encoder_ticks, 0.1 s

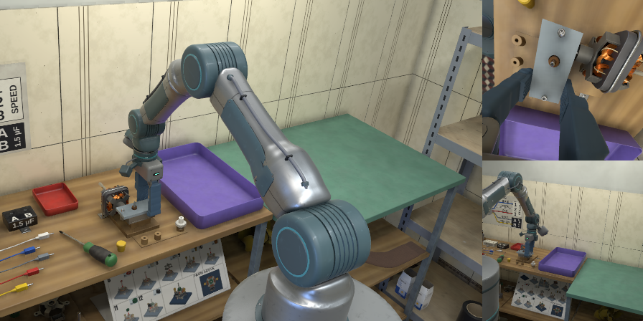R joints 22 60 77 0 43 87, 642 -249 58, 0 0 -100, 95 -32 0, 49. Torso joints 261. Camera -208 717 930, 44 -76 -48, -82 -55 12
2300,2732,2919,2048,2541,3033,49,261

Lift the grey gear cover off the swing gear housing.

2300,2730,2917,2048,2547,3033,39,261
